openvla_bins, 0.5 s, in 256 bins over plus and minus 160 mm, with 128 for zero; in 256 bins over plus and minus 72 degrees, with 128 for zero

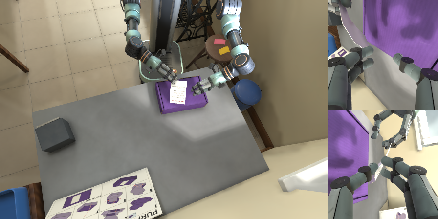R 43 -140 825, 77 62 12, 17 -2 -99, 3, tips 0 -17 144, 12 5 146, -12 2 146. L 160 -86 847, -73 44 52, 58 2 81, 33, tips 0 26 145, 12 -25 147, -12 -24 147. Base. Camera 895, 11 -33 -94

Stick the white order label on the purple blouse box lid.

128 128 128 128 128 128 2 128 129 128 128 127 128 128 127 128 128 128 128 128 128 128 67 128 128 128 128 128 128 128 128 128 128 128 128
